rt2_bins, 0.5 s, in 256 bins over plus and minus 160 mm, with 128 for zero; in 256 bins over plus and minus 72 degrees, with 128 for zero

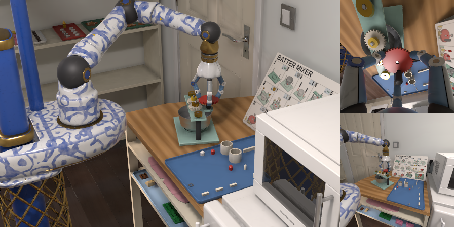R 529 -62 949, -2 2 -100, 57 -82 -3, 63, tips 0 -39 146, 34 20 147, -35 20 146. Base. Camera -266 -1564 1753, 35 82 -45, 91 -41 -4

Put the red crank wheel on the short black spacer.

0 128 128 119 128 128 128 168 128 128 128 128 128 128 128 128 128 128 128 128
